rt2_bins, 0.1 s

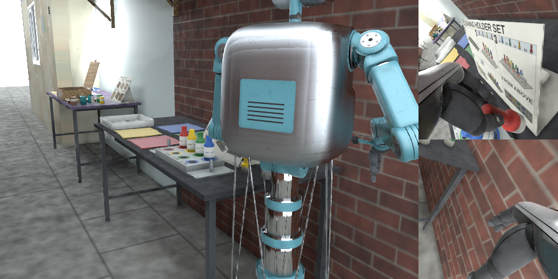R 250 -241 100, 0 0 -100, 98 18 0, 96, tips 15 -12 123, 21 106 124, 4 106 125. L 349 366 229, -1 0 -100, -61 -80 0, 13, tips 16 -29 124, 21 -55 125, 4 -58 125. Base. Camera -1187 -489 532, 81 54 -22, 56 -83 0

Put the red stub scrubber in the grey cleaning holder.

0 128 128 128 128 128 128 0 128 128 128 128 128 128 128 128 128 131 142 129 127 128 126 254 127 132 130 128 125 130 128 127 129 128 128 128
